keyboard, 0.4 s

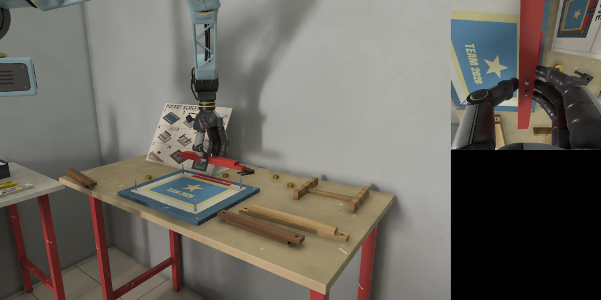R -67 322 1169, 1 100 -1, 63 0 78, 24, tips 0 -24 174, 30 23 177, 0 23 178, -30 23 178. Camera 433, -1 25 97, 100 2 0

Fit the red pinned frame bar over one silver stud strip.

> f18 x14
